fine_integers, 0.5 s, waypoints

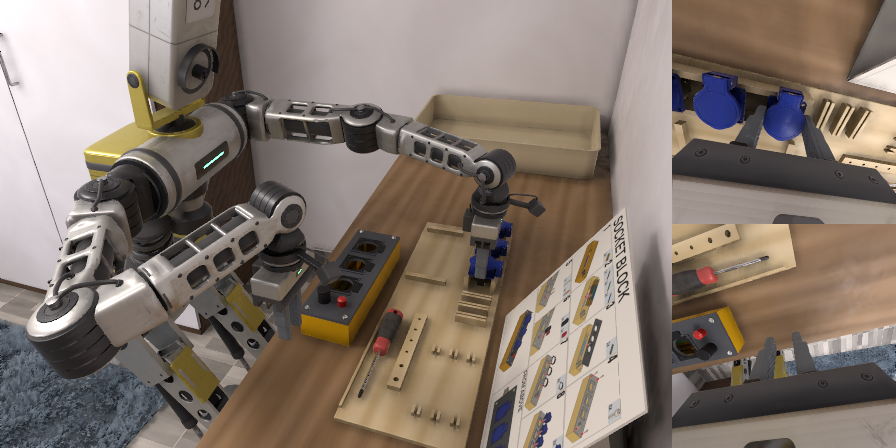R 365 -242 131, 0 0 -100, -7 -100 0, 24. L 621 118 56, 0 0 -100, -3 -100 0, 49. Base. Camera 675 -836 707, -31 80 -51, 94 34 -4
36478,-24234,13131,-31394,1029,30,2379,62135,11772,5552,31400,-482,32,4950,0,0,0

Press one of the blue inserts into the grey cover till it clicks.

36557,-24275,13155,-31416,889,-82,2379,61193,11436,9552,31392,-491,-45,3946,-8,4,-3
